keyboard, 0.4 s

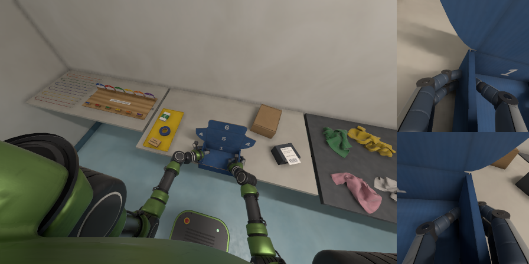R 257 868 395, 37 57 73, 93 -27 -26, 4, tips 0 -10 145, 12 13 146, -12 8 146. L 31 855 459, 34 65 68, 94 -22 -26, 11, tips 0 18 142, 12 -9 144, -12 -12 145. Base. Head 15 55. Camera 1698, 0 82 57, 100 0 0

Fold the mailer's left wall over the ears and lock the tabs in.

R> x4 L> x10 thumb 0 -3 -1 index 0 2 0 middle 0 2 -1
